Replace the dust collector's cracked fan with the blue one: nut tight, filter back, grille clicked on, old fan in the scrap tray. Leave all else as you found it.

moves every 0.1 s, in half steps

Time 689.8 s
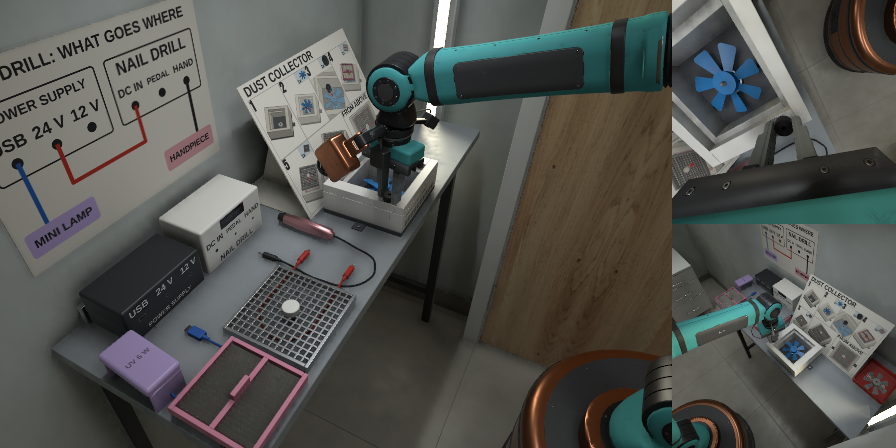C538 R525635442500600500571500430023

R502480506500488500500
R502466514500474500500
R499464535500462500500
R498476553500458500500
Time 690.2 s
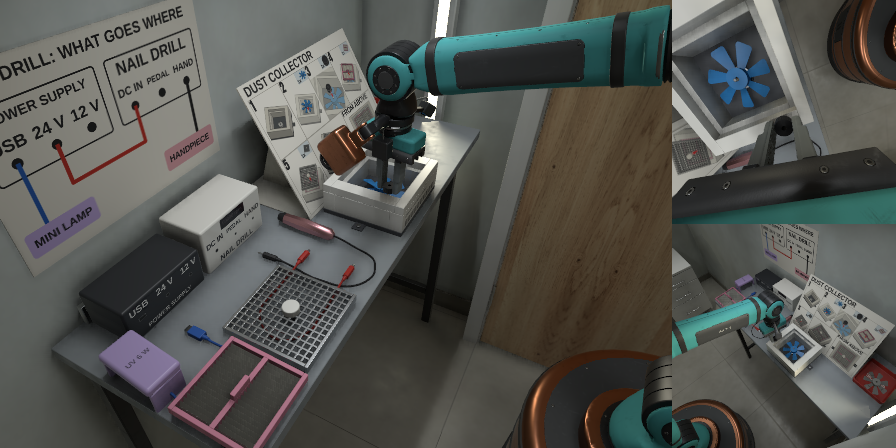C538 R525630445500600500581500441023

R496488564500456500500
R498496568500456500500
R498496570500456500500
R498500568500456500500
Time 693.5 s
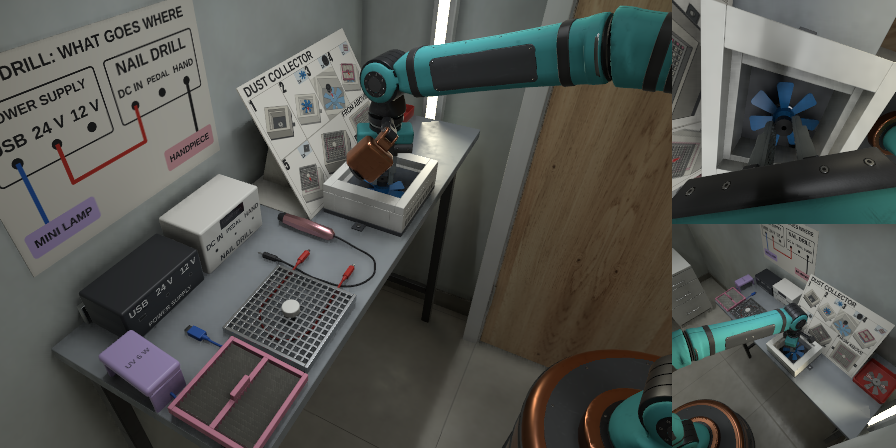C538 R524642467500600500600500500023

R501498497500592500500
R501498497500628500500
R501498497500638500500
R501498497500640500500
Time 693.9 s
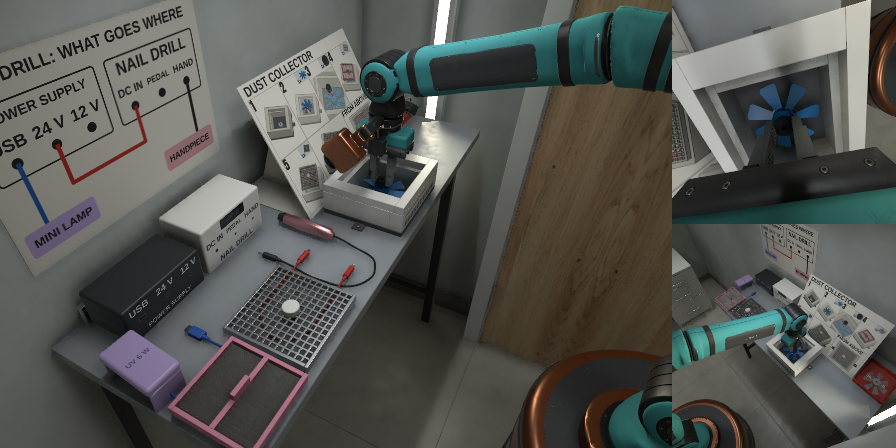C538 R524642467500600500582500442023

R501498497502640499500
R501498497502640499500
R501498497502640499500
R501498497500640500500
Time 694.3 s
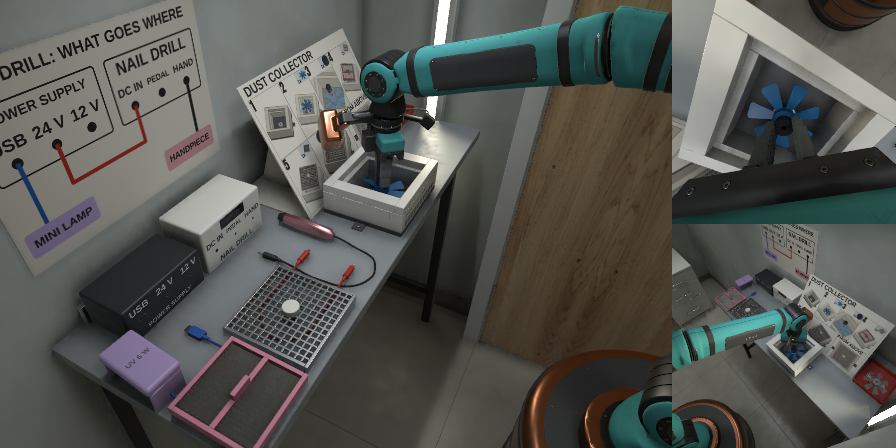C538 R524642467500600500513500401023

R501498497500640500500
R501498497500642500500
R501498497500642500500
R501498497500642500500
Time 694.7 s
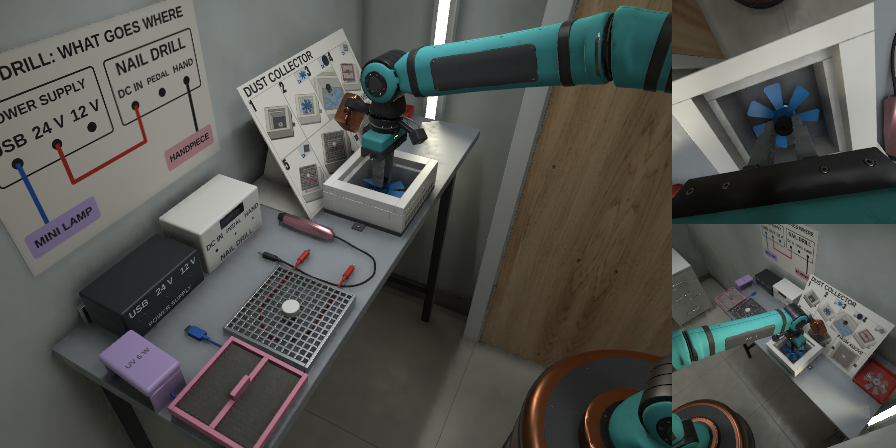C538 R524642467500600500435499424023

R501498497499640498500
R501498497499640498500
R501498497499640498500
R501498497500640500500
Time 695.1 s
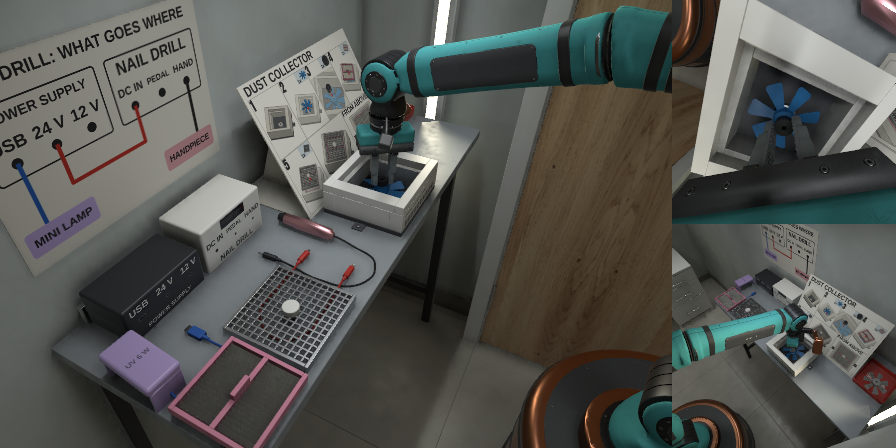C538 R524642467500600500400500496023

R501498497499640498500
R501498497499642498500
R501498497499642498500
R501498497499642498500
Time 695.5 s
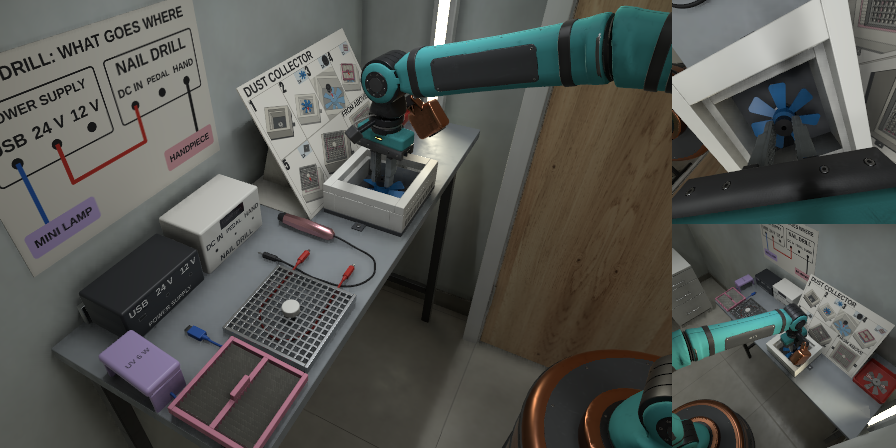C538 R524642467499600500429499571023

R501498497499640498500
R501498497499640498500
R501498497500632500500
R501498497500596500500
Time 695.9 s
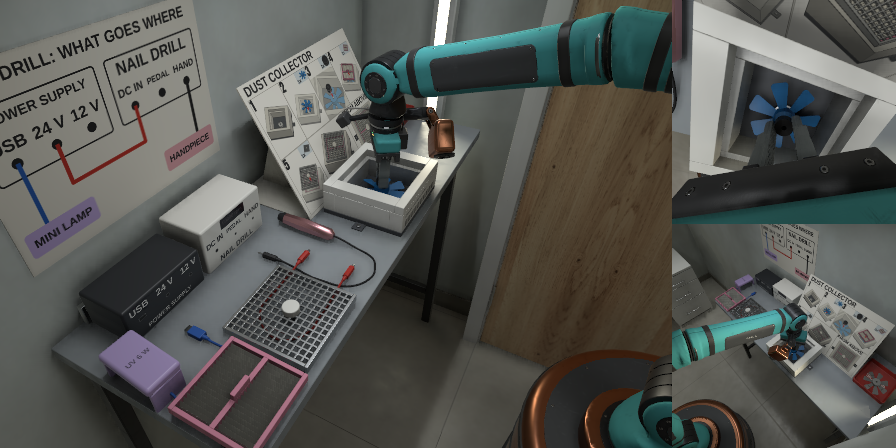C538 R524642467500600501503499600023

hold
hold
hold
hold
hold
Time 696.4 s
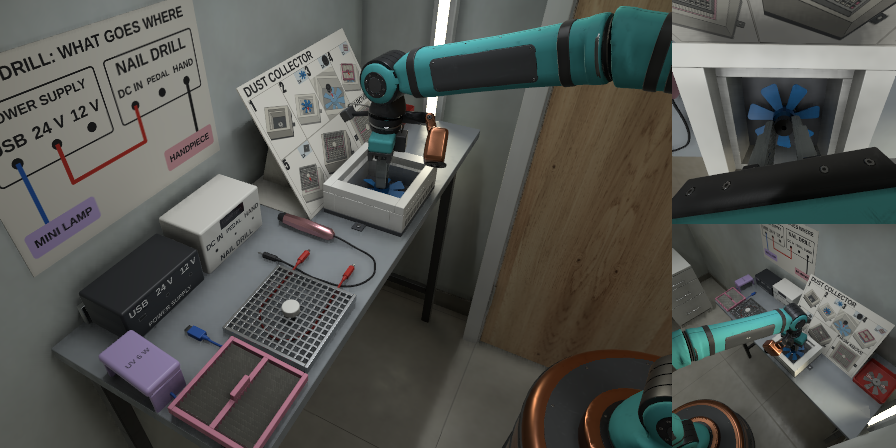C538 R524642467500600500525500597023

R501498497500492500515
R501498497500478500512
R501498497500440500500
R501496497500402500500
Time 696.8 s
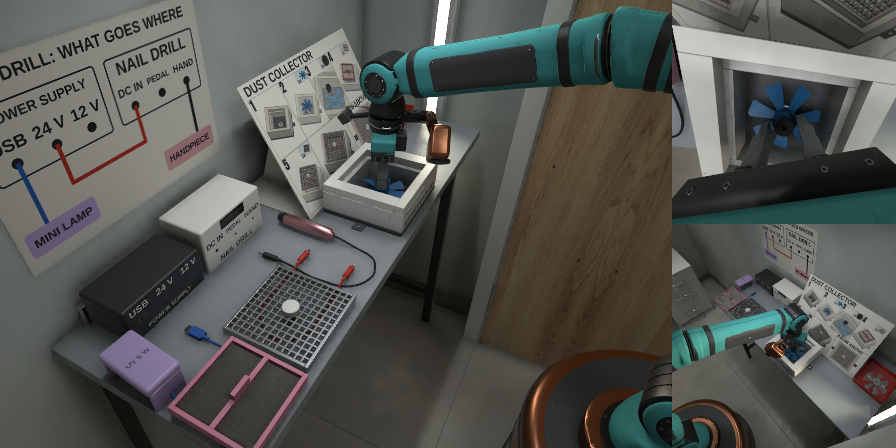C538 R524642467500600500506500600035

R501496497500374500500
R501496497500362500500
R502498499500358500500
R502498499500358500500
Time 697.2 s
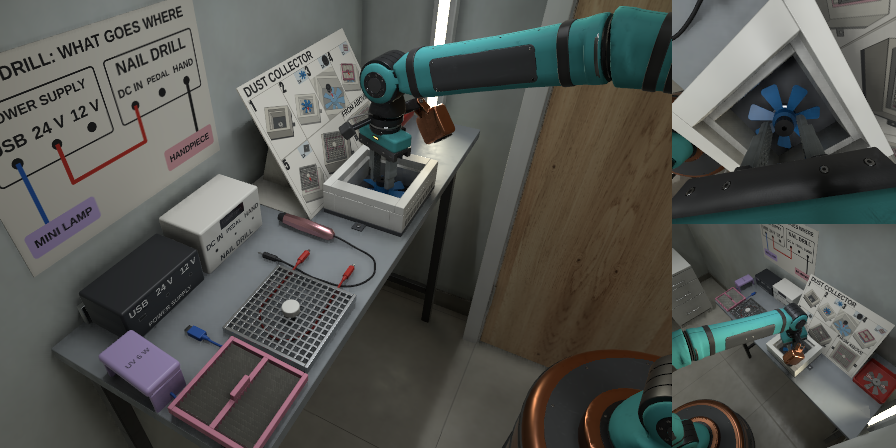C538 R524642467500600500432500574035

R502498499501358502500
R501496497501358502500
R501496497501358502500
R501496497500358500500
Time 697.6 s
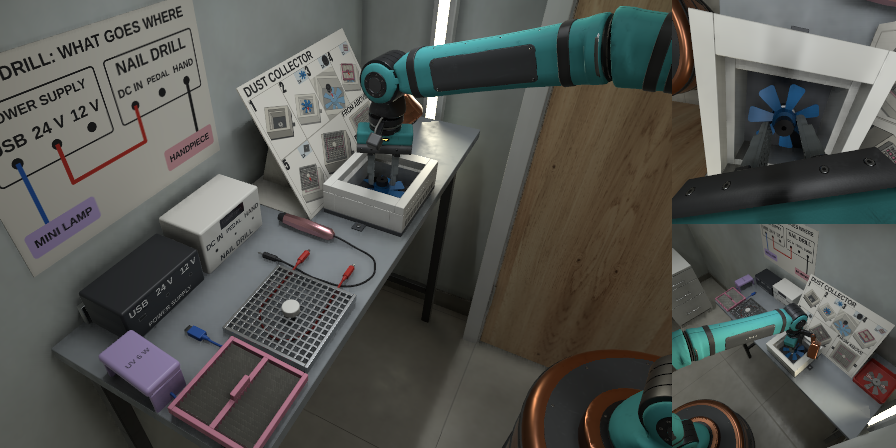C538 R524642467500600500400500499035

R501498497500358500500
R501498497500358500500
R501496497501358502500
R502496499501358502500
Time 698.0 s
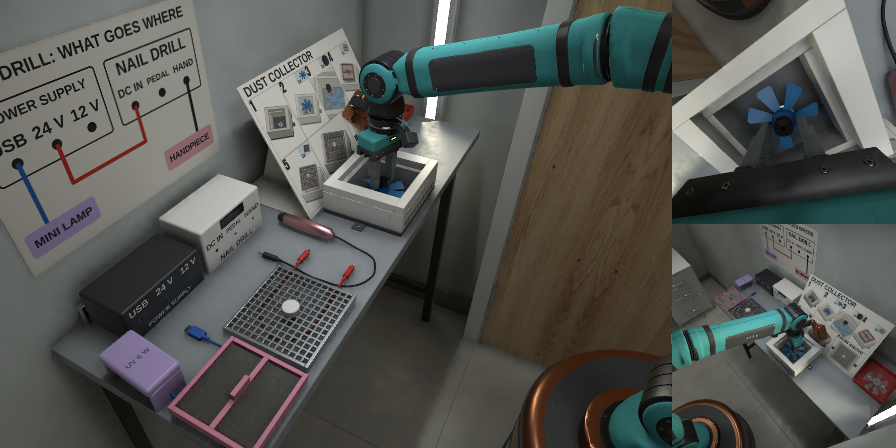C538 R524642467500600500434500425035

R504496498499358503500
R502498499498358501500
R501498497498360501500
R501498497500360500500
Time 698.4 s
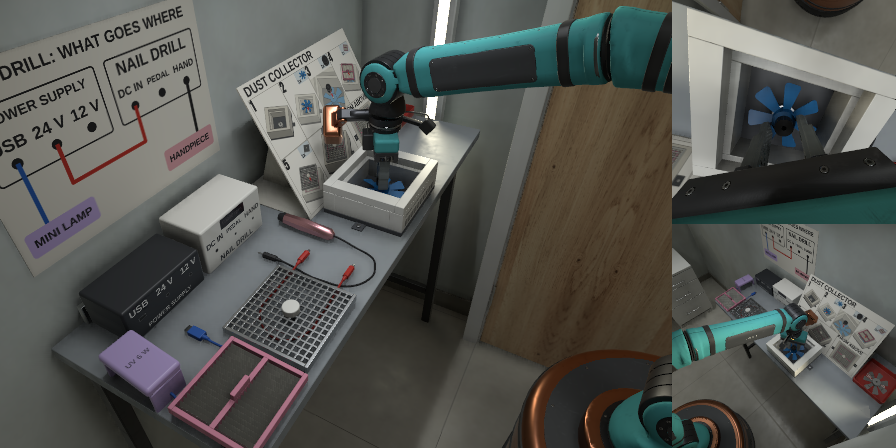C538 R524642467500600500511500401035

R501496497501358502500
R501496497501358502500
R502498499498358501500
R502498499500358500500
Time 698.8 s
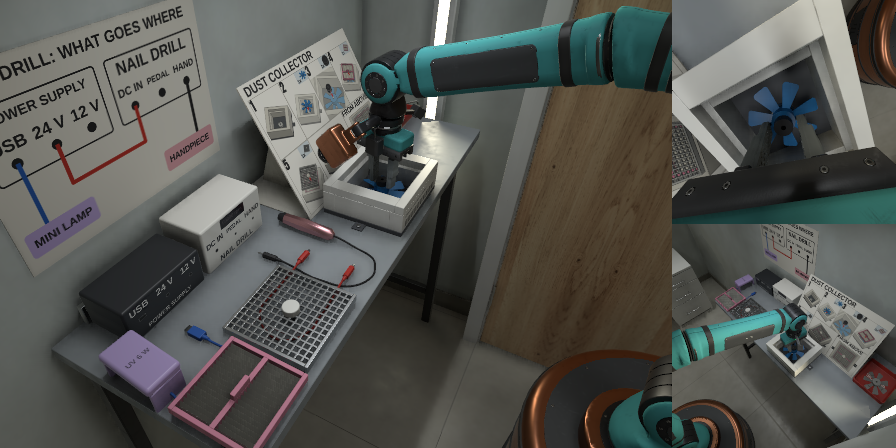C538 R524642467500600500581500441035

R502498499500358500500
R501496497500358500500
R501496497499358498500
R501498497499366498500
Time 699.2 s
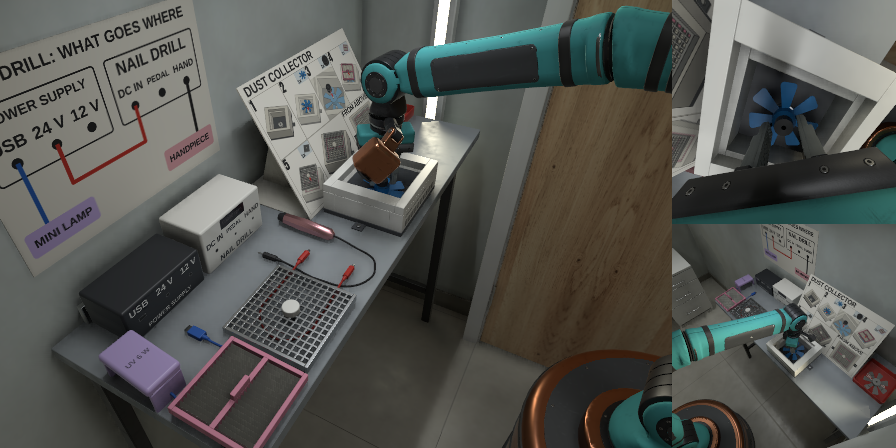C538 R524642467500600500598500521035

R501498497500406500500
R501498497500450500500
hold
hold
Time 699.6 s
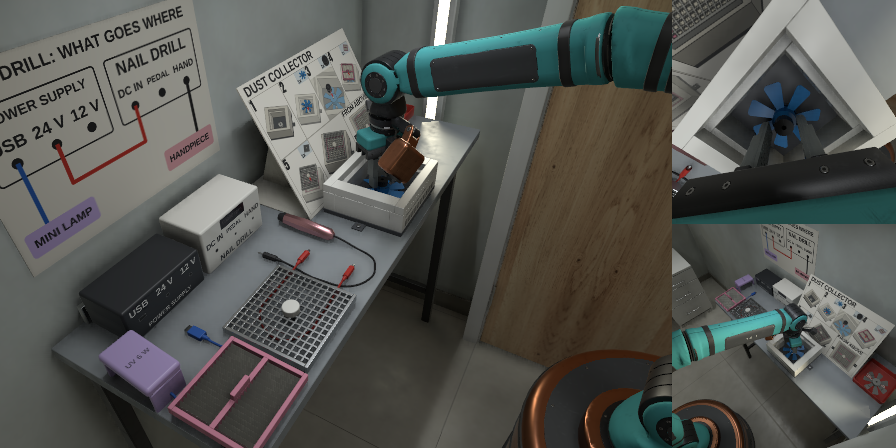C538 R524642467500600500586500550035

hold
hold
R502496499500508500465
R502496499500522500500
R502498499500560500500
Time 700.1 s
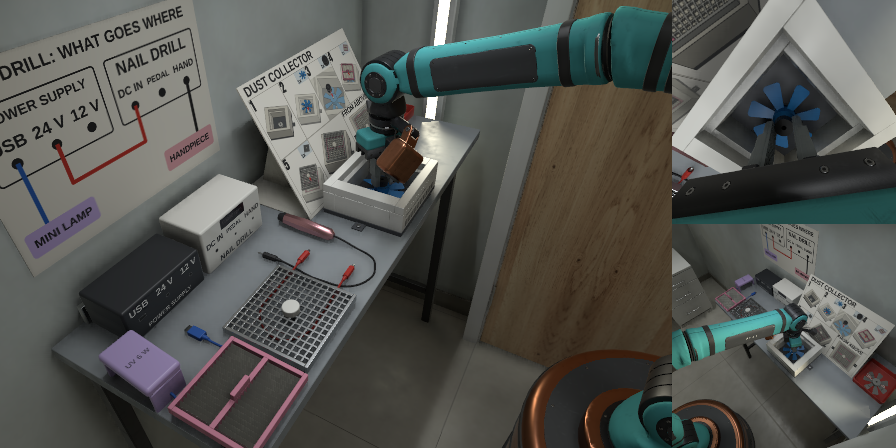C538 R524642467500600500588500547023

R501498497500600500500
R501498497500628500500
R501498497500638500500
R501498497500640500500
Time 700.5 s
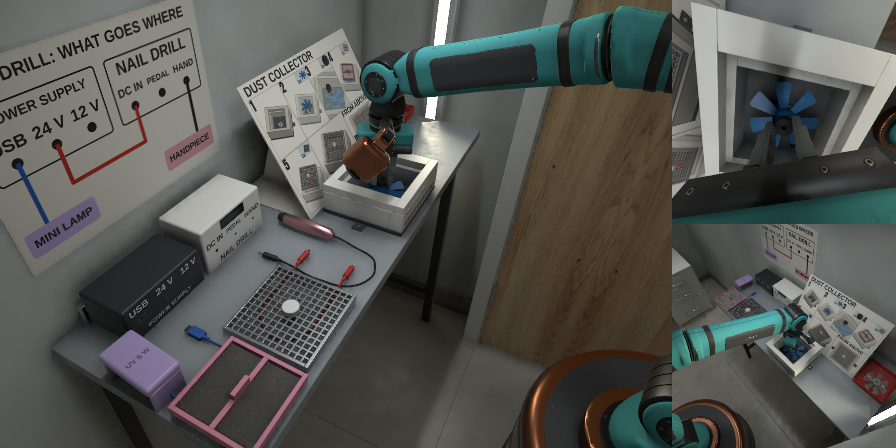C538 R524642467500600500599500484023

R502498499500642500500
R502498499502642499500
R502498499502642499500
R502498499502642499500
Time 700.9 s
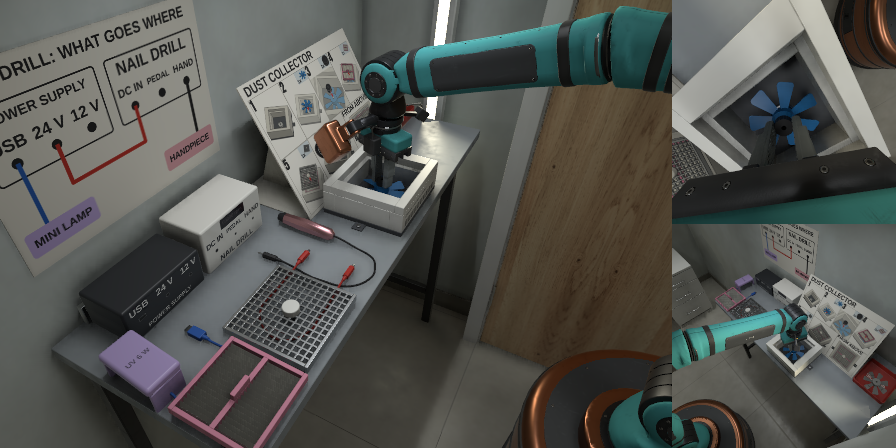C538 R524642467500600500554500416023

R501498497500642500500
R503498497500642500500
R503498497500642500500
R503498497500642500500
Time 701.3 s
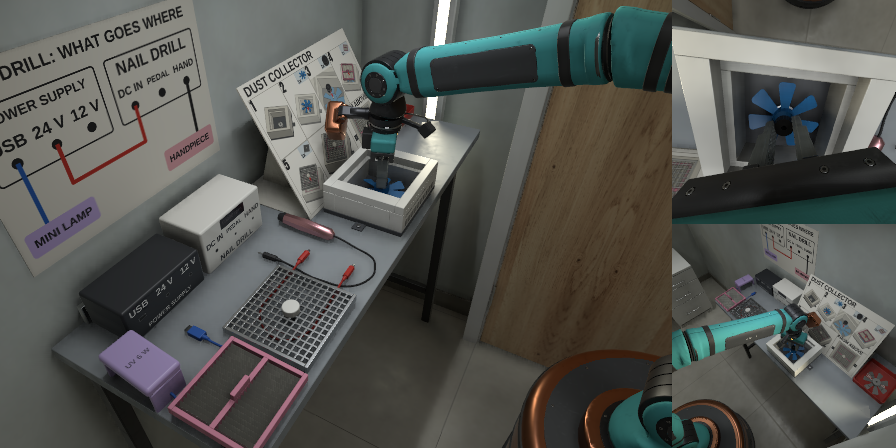C538 R524642467499600500474500403023

R503498497499642498500
R503498497499642498500
R503498497499642498500
R503498497499642498500
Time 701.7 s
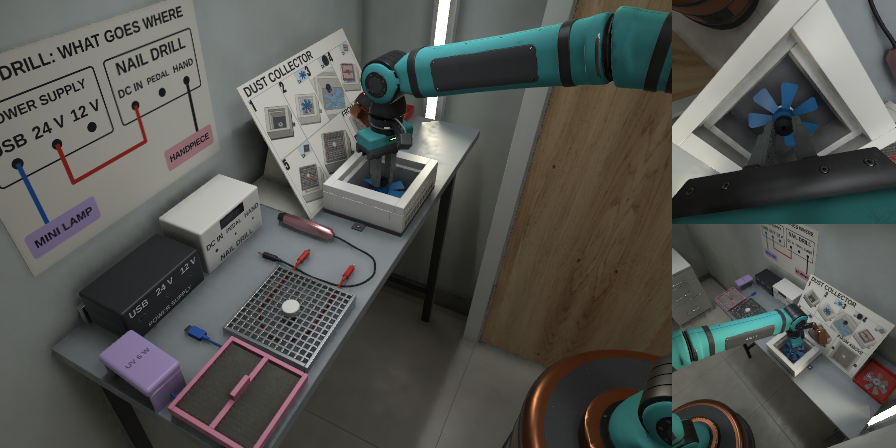C538 R524642467499600500411499455023

R503498497499642498500
R501498497500642500500
R501498497500642500500
R501498497500642500500
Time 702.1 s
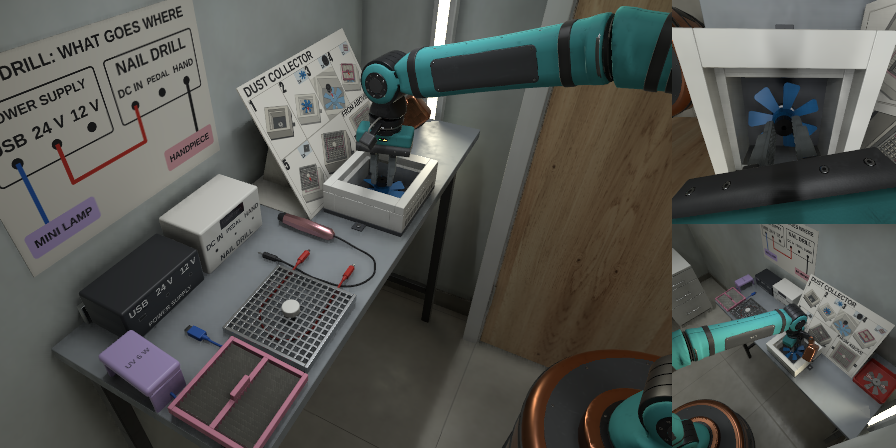C538 R524642467500600500407499536023

R501498497500642500500
R501498497500642500500
R501498497498642501500
R501498497498642501500
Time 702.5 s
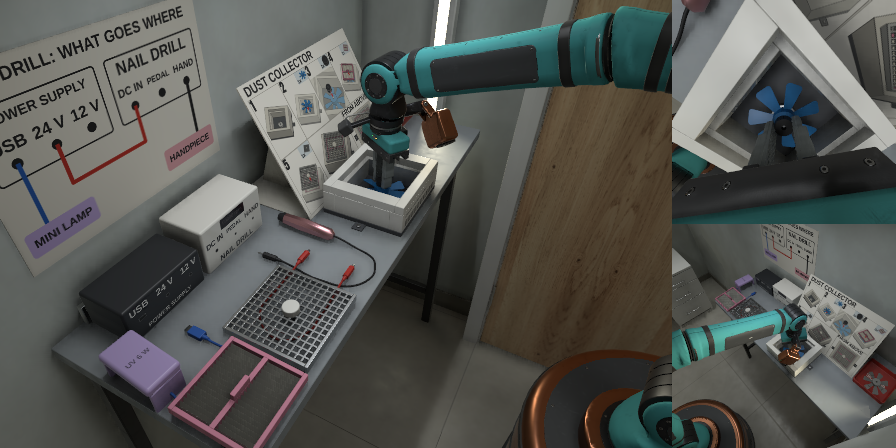C538 R524642467500600501464499593023

R501498497498634501500
R501498497500594500500
R501498497500550500500
hold
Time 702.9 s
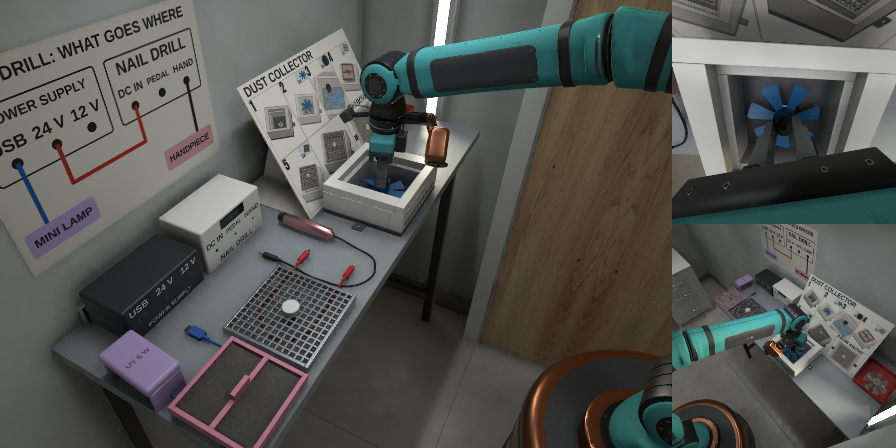C538 R524642467500600500524499597023

hold
hold
hold
R501496497500492500515
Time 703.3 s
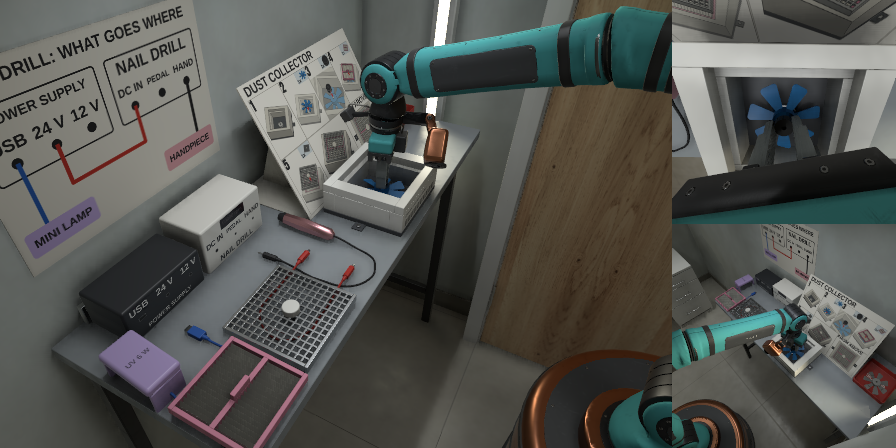C538 R524643467500600500525500597025

R501496497500478500512
R501496497500440500500
R501498497500402500500
R501498497500372500500
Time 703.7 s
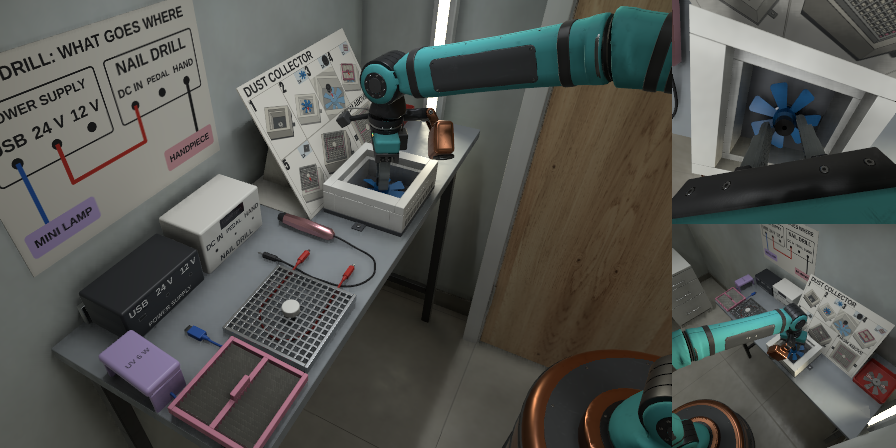C538 R524642467500600500488500599035

R502498499500362500500
R502496499500358500500
R502496499500358500500
R501496497501358502500
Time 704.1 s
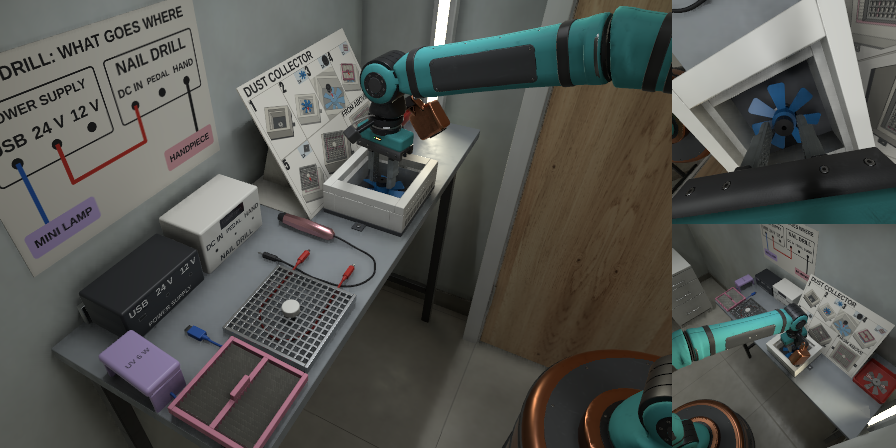C538 R524642467500600500418500558035

R501498497501358502500
R501498497501358502500
R501498497500358500500
R501498497500358500500
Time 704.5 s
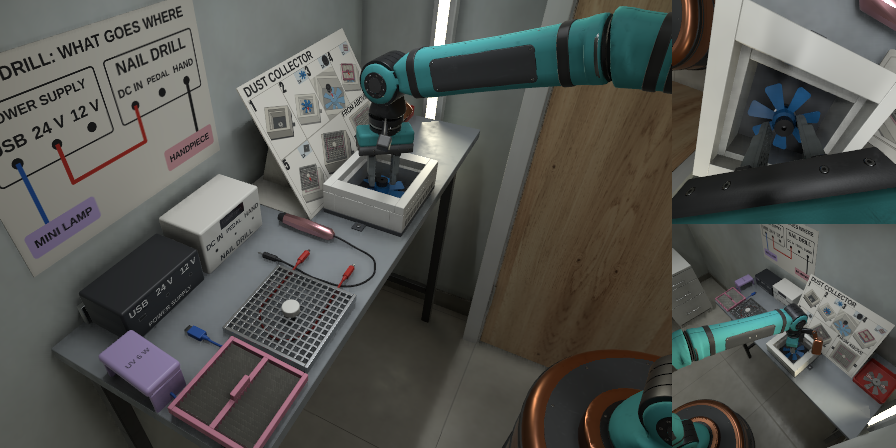C538 R524643467500600500402500478035

R501496497501358502500
R502496499501358502500
R502496499501358502500
R502498499500360500500
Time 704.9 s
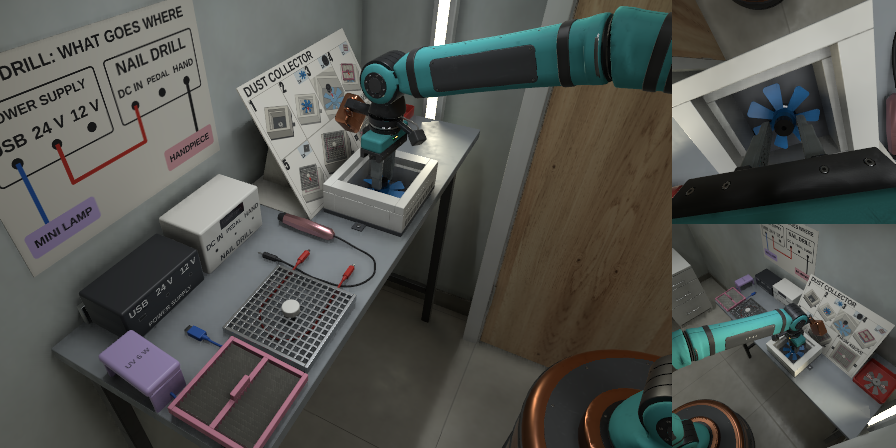C538 R524642467500600500451500413035

R501498497500360500500
R501498497500358500500
R501496497498358501500
R501496497498358501500
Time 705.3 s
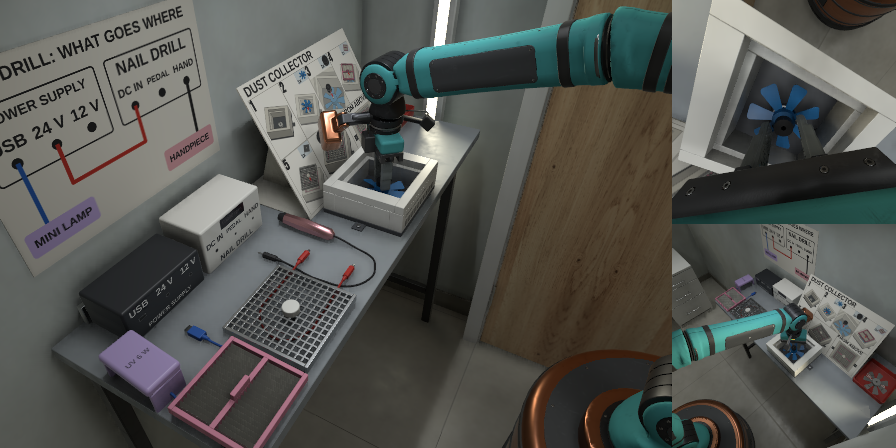C538 R524642467500600500531500405035

R502496499498358501500
R502498499500358500500
R502498499500358500500
R501498497500358500500
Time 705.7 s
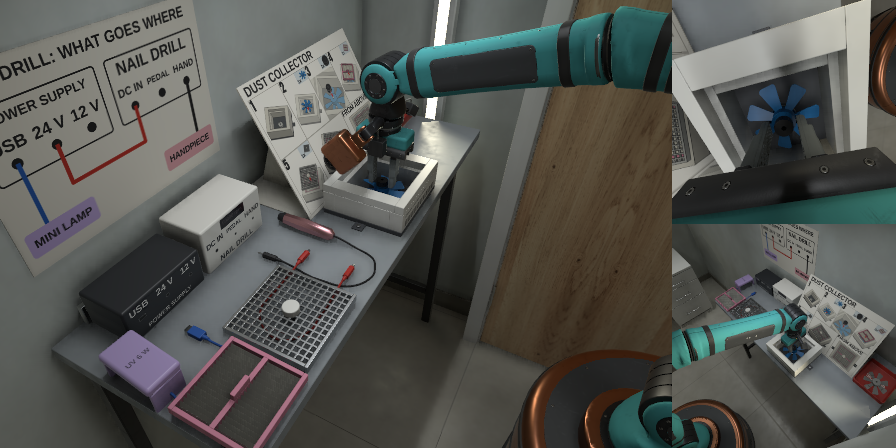C538 R524643467500600501592500460035

R501496497498358501500
R501496497500360500500
R501498497500366500500
R501498497500406500500
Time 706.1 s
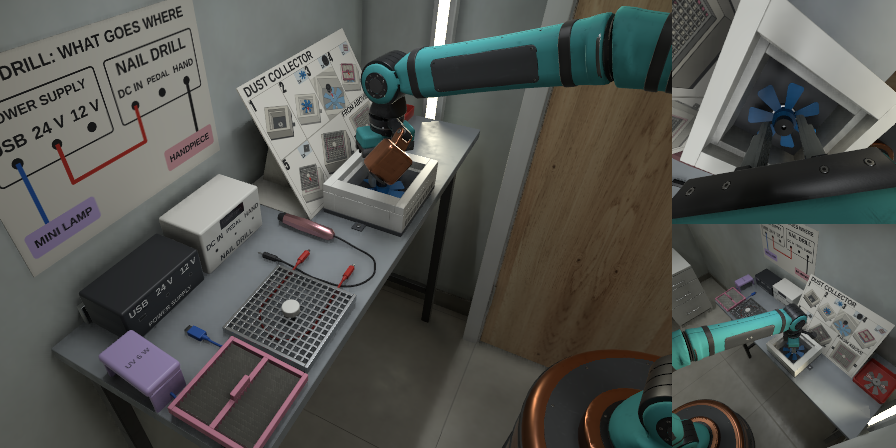C538 R524642467499600500592500538035

R501498497499450498500
hold
R502498499500496500500
hold
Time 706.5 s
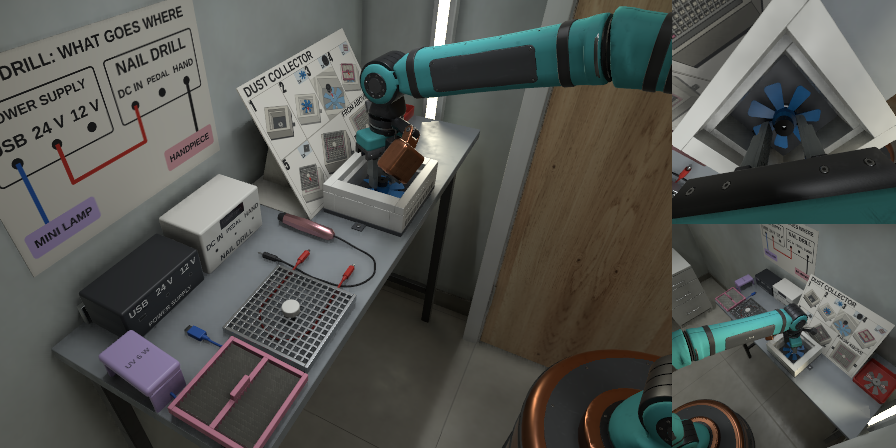C538 R524643467500600500586500550035

hold
R501496497
R501496497500504500465
R501496497500512500500
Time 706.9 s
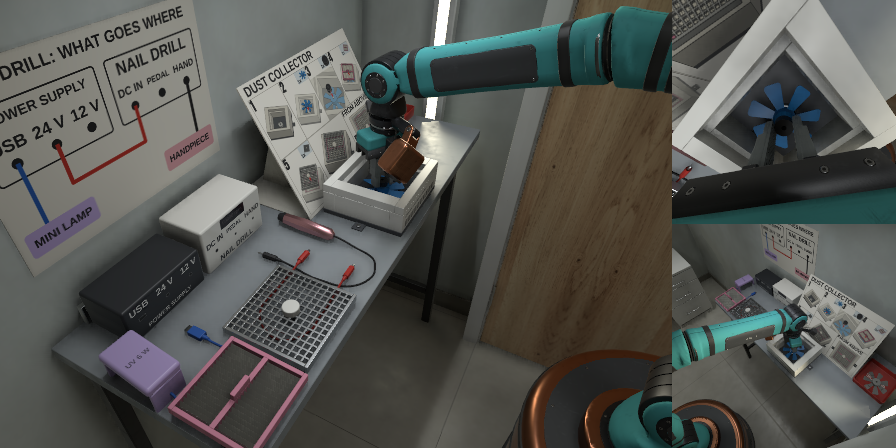C538 R524642467500600500587500550023

R501498497500540500500
R501498497500580500500
R501498497500616500500
R501498497500634500500
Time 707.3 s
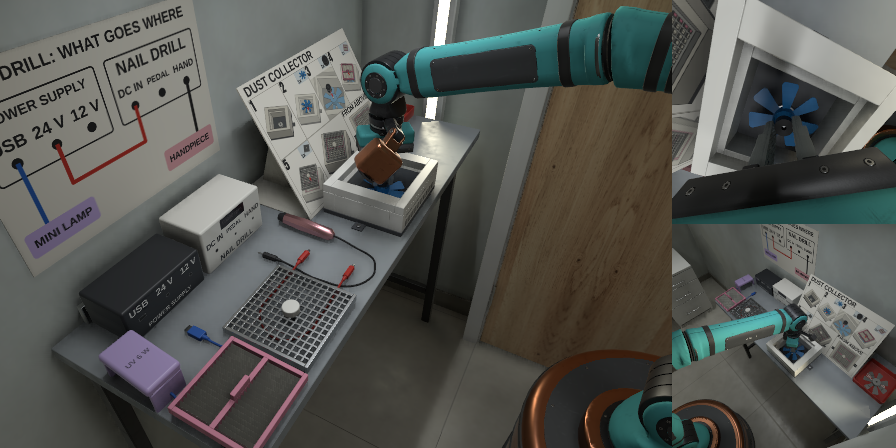C538 R524643467500600500600500504023

R501498497500640500500
R501498497500642500500
R501498497500642500500
R501498497500642500500
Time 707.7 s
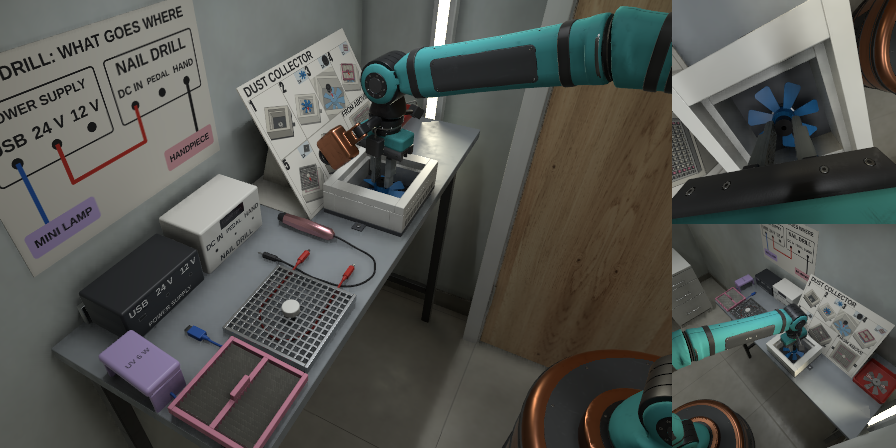C538 R524643467500600500570500429023

R501498497500642500500
R501498497500642500500
R501498497500642500500
R501498497500642500500
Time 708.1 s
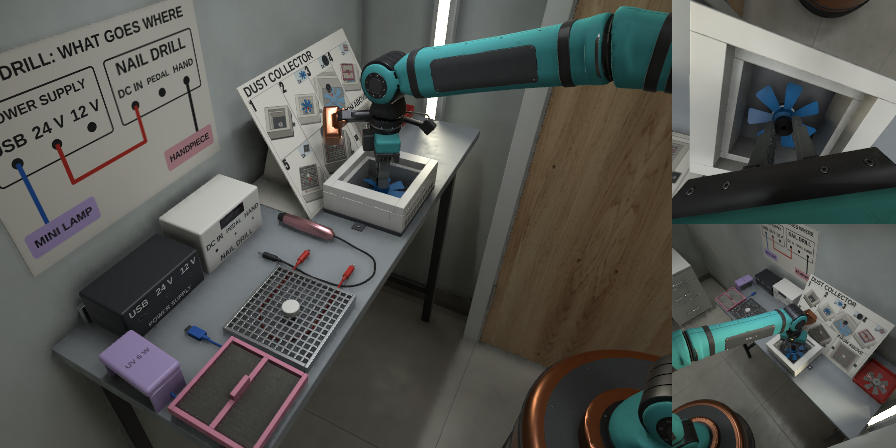C538 R524643467499600500494500400023

R503498497500642500500
R503498497500642500500
R503498497500642500500
R503498497499642498500
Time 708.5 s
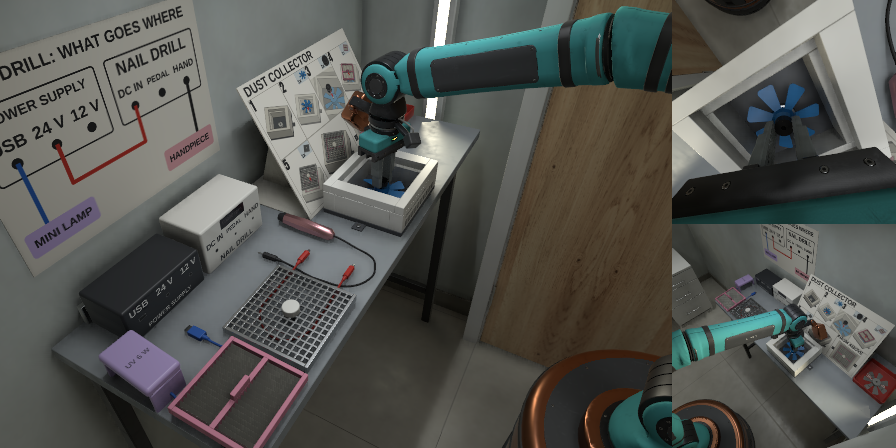C538 R524643467499600501422500437023

R501498497499642498500
R501498497497642499500
R501498497500640500500
R501498497500640500500
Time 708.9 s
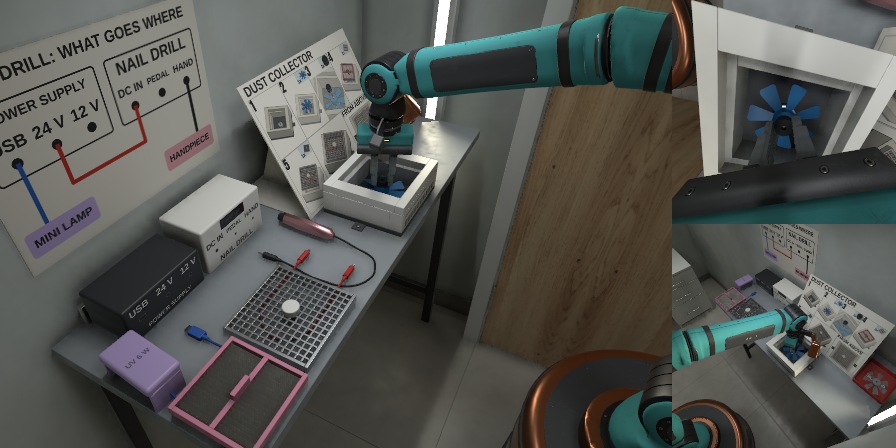C538 R524643467500600500401500515023

R501498497500642500500
R501498497500642500500
R501498497500642500500
R501498497500642500500
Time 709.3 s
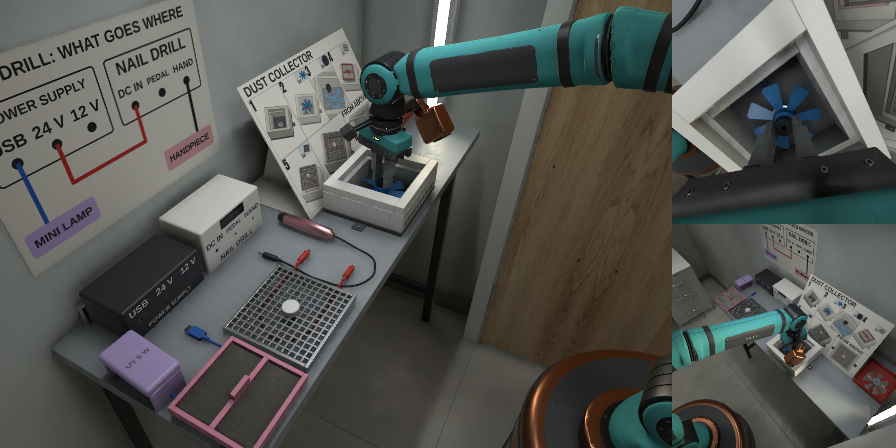C538 R524643467500600500445500583023

R501498497500642500500
R501498497500642500500
R501498497500616500500
R501498497500572500500
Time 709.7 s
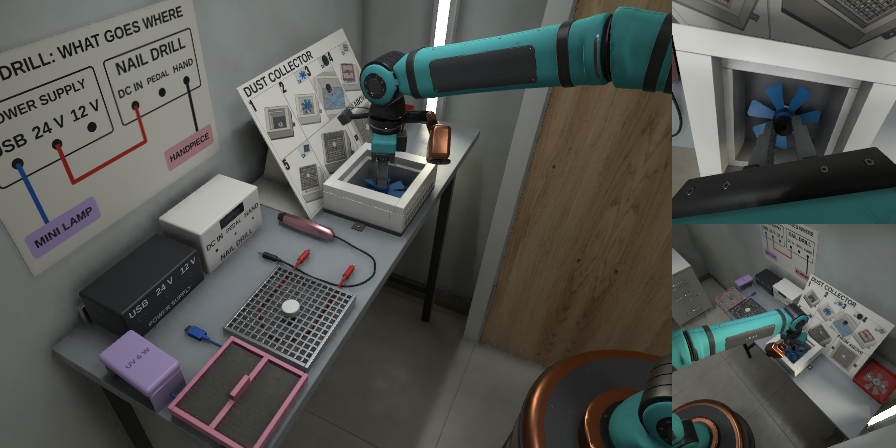C538 R524643467500600500518500598023

R501498497501532502500
hold
hold
R501498497500500500500
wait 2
R501498497500492500514
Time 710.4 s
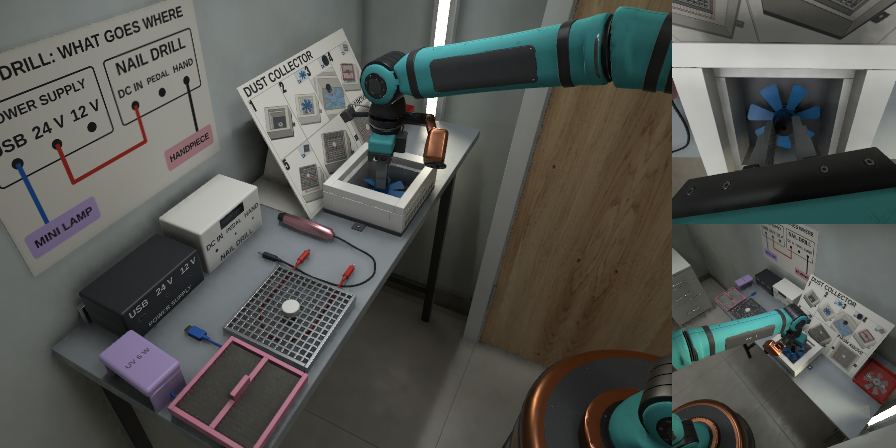C538 R524643467500600500526500597023

R501498497500478500512
R501498497500440500500
R501496497500400500500
R502496499500372500500
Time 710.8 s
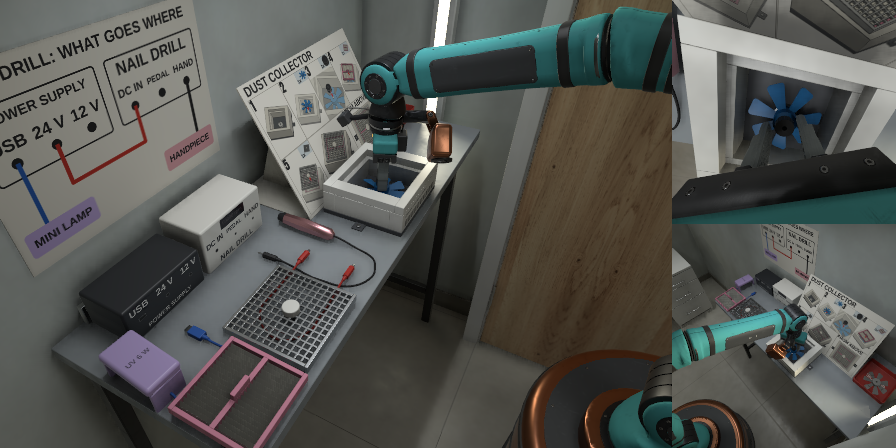C538 R524643467500600500497500600035

R502496499500362500500
R502496499501358502500
R501496497501358502500
R501496497501358502500
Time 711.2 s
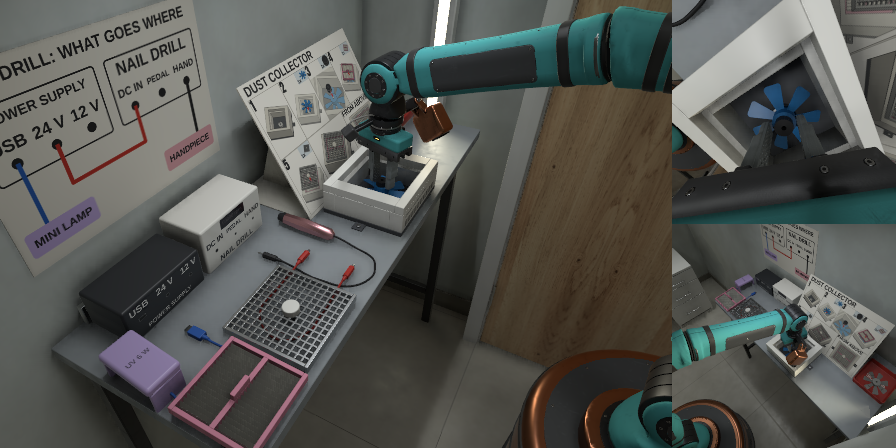C538 R524643467500600500425500566035

R501498497502358499500
R501498497502358499500
R501498497501358502500
R501496497501358502500
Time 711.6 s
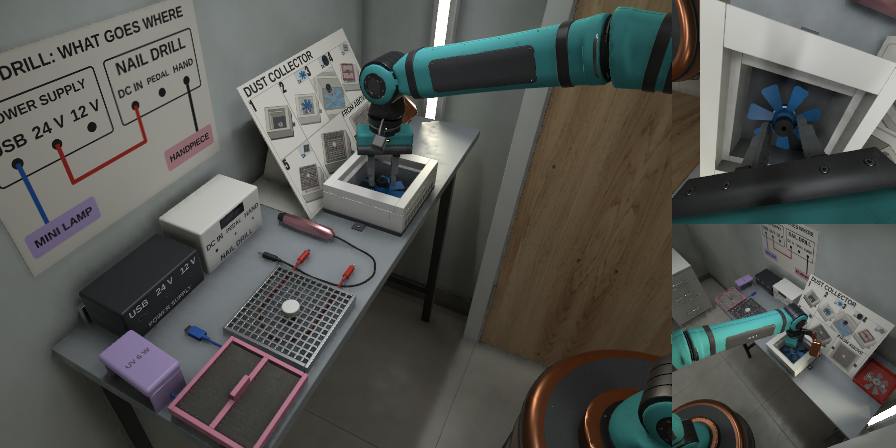C538 R524643467500600500401500488035

R502496499501358502500
R502496499500358500500
R502498499500360500500
R501498497500360500500
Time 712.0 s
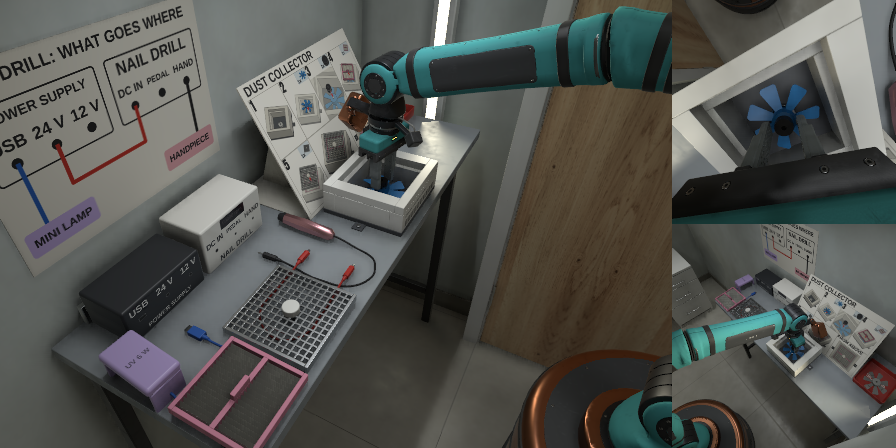C538 R524643467500600500442500419035

R501498497501358502500
R501496497499358503500
R501496497498358501500
R502498499500358500500
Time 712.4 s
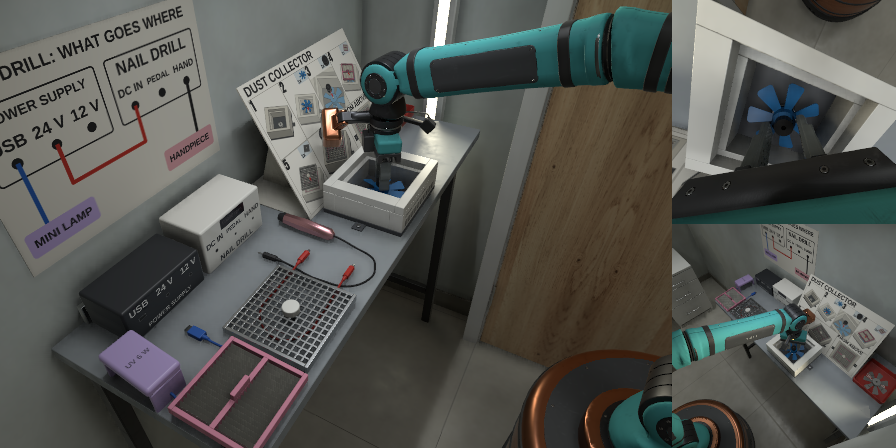C538 R524643467500600500521500402035

R502498499500358500500
R502498499500358500500
R501496497500358500500
R501498497500358500500
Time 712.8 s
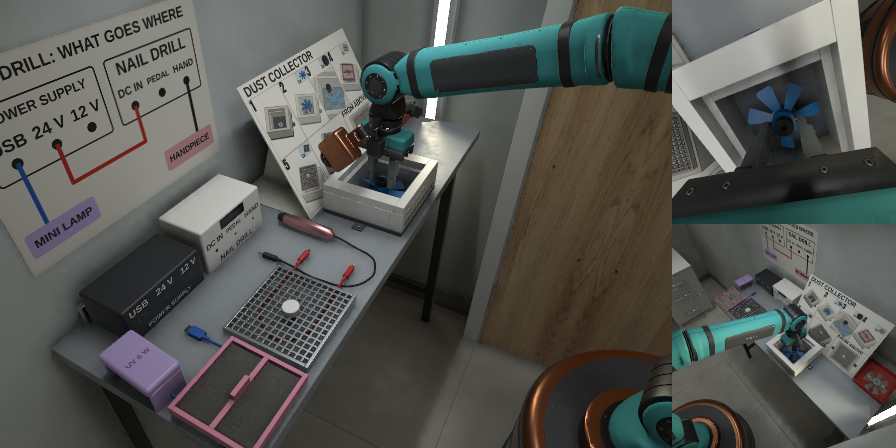C538 R524643467500600501587501450035

R501498497500358500500
R501498497499360498500
R501496497499366498500
R501496497499406498500
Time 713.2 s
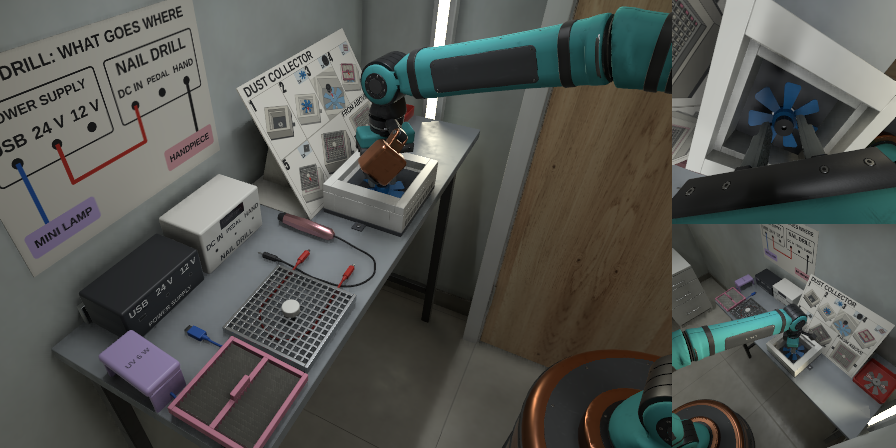C538 R524643467500600500595500530035

R502496499500450500500
R502498499
R502498499500496500500
R501498497
